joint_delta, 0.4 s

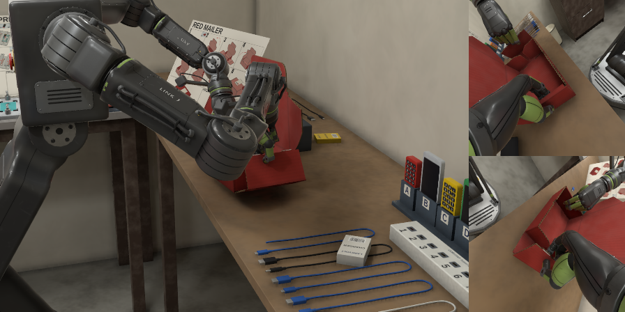R joints 53 34 -62 106 65 -77 -39, 447 -83 898, 26 -23 -94, -8 96 -26, 0, tips 18 36 106, 20 50 108, 6 45 63, -10 42 56, -22 41 51. L joints 83 53 -114 97 -60 39 113, 422 188 844, -1 1 -100, -4 100 1, 3, tips 16 -37 123, 23 -55 123, 5 -54 121, -10 -43 56, -22 -42 51. Torso joints 457. Base. Camera -49 -1480 1471, 27 90 -35, 96 -29 -1

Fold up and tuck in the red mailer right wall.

R584360409446421345593500t503522485i505479479m500500500r500500500l500500501 L495497499497500496497497t503465481i498512494m500516490r500500500l500500501 B500500500
